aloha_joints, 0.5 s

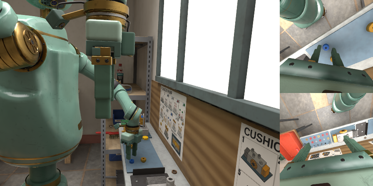R joints 17 137 -17 130 150 -76 40, 276 -401 414, 0 0 -100, 0 100 0, 110. L joints 56 32 -93 100 81 -90 58, 359 127 37, -1 0 -100, 67 74 0, 35. Torso joints 436. Base. Camera 299 -715 480, 11 98 -16, 99 -10 3
[0.976, 0.558, -1.617, 1.748, 1.408, -1.563, 1.012, 0.32, 0.300, 2.383, -0.298, 2.270, 2.616, -1.334, 0.690, 1.00, 0.436, 0.000, 0.000, 0.000]

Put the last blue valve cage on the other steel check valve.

[0.960, 0.548, -1.616, 1.720, 1.388, -1.542, 0.993, 0.32, 0.299, 2.382, -0.298, 2.269, 2.616, -1.334, 0.689, 1.00, 0.436, 0.000, 0.000, 0.000]
